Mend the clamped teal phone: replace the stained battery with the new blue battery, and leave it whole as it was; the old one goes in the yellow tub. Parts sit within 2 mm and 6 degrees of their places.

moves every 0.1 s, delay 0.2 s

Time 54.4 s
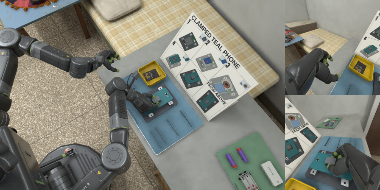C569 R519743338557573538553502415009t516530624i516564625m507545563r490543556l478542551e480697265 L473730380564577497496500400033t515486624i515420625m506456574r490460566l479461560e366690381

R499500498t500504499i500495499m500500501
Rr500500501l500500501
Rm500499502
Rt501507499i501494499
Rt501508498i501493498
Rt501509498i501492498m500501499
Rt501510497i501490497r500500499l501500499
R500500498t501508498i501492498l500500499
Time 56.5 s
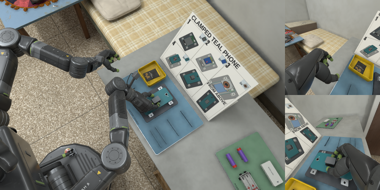C569 R518743338558573538553501415022t515520624i516571625m507543573r490540564l479538557e480697265 L472730380564577497496500400033t515486624i515420625m506456574r490460566l479461560e366690381

Rt501513498i501491498m500500497r500501498l500501499
R500499498t501514498i501488498m500500498r500500498l501500498
R499492499t500506499i500495499
R500483497t499495501i499506501m500500502r500499501l500500501
R502473489501497499500t499490501i499510501r500500502
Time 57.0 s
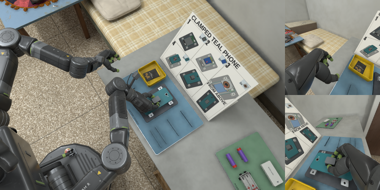C569 R519743338557573538553502415010t516529623i516564624m507543571r490541564l479539557e480697265 L473730380564577497496500400033t515486624i515420625m506456574r490460566l479461560e366690381

R504470479500492499500t500490501i499509501m499500502
R507478466500488500500i500506501r500500502l500500502e533474458
R510486457500485500500e536475445
R511490453500483500500t500499500
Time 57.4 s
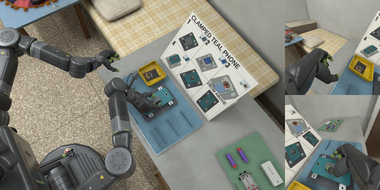C569 R519734334556572541558501418022t515521624i515573625m507543573r490540565l479539558e486691259 L472730380564577497496500400033t515486624i515420625m506456574r490460566l479461560e366690381

R509492453500482500500
R509490453500482499500
R509490454500482499500
R509490456501483499500
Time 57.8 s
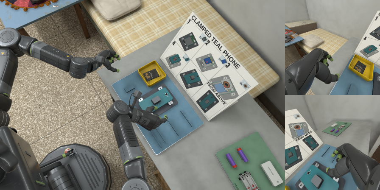C569 R523729316545572553576501435027t515518624i515576626m506543574r490540566l478539560e500682233 L473730380564577497496500400033t515486624i515420625m506456574r490460566l479461560e366690381

R508492460501485500500
R506494469500488500500
R504495479500492500500
R502497490
